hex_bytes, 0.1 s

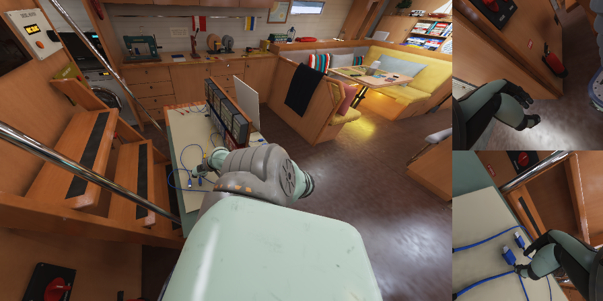R -111 612 431, -6 94 34, -98 0 -18, 12, tips 13 22 105, 13 57 105, 6 36 62. L -211 876 -379, 0 100 0, 91 0 -42, 22, tips 12 -22 104, 18 -57 105, 4 -57 105. Base. Head -75 44. Camera 1485, 2 71 71, 100 -3 0

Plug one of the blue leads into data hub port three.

81780381B800800800DAE800800800800800800800800800800800800800800800B76800800800800800800800800800800800800800800
